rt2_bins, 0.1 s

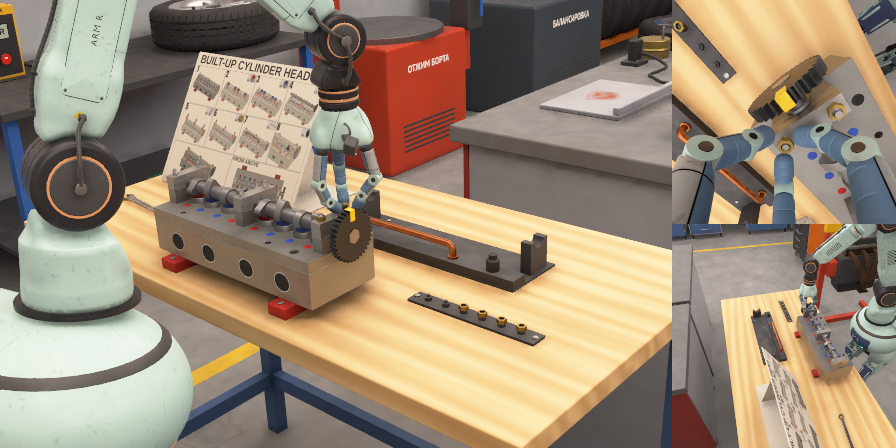R 301 -209 165, 0 0 -100, -17 99 0, 20, tips 0 -18 146, 15 9 146, -16 9 146. Base. Camera -793 -885 655, 78 50 -38, 51 -86 -6

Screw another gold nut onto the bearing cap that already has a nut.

0 128 129 128 128 128 128 234 128 130 128 126 127 128 130 127 128 128 128 128
